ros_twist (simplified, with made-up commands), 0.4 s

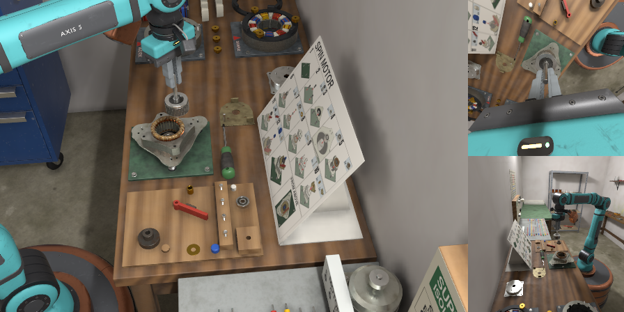R 525 45 1076, 0 -1 -100, -94 -34 0, 9. Camera 233 -841 1801, 30 62 -73, 89 -46 -1

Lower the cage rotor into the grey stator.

twist: {linear: {x: -0.016, y: 0.130, z: -0.109}, angular: {x: 0.00, y: 0.00, z: 0.00}}
gripper: {position: 0.000}
